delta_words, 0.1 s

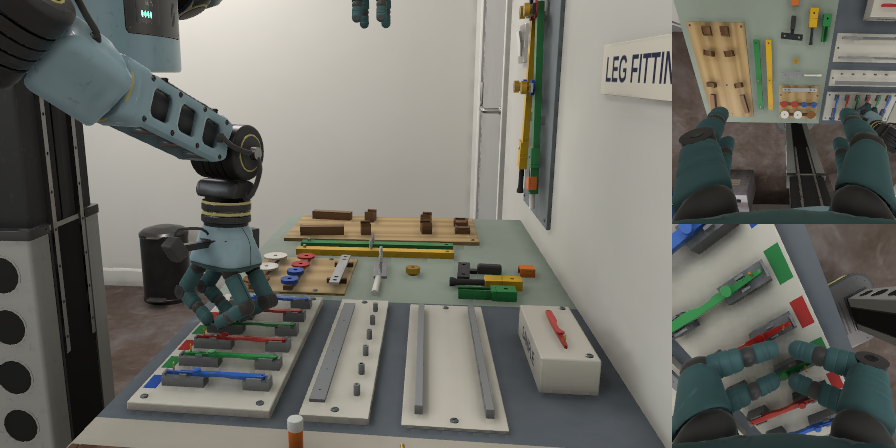R -142 306 748, -5 100 -7, -81 0 59, 8, tips 19 -12 109, 19 12 109, -19 12 109, -19 -12 109. L 60 -93 1084, 0 100 0, -13 0 -99, 112, tips 19 66 131, 19 -66 131, -19 -66 131, -19 66 131. Base. Camera 316, 0 23 97, 100 1 0

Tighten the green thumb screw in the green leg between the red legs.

R right 0 ccw 1 close 1t500501500i500500500m500500500r500500500 L right 0 tipaway 0 B500500500
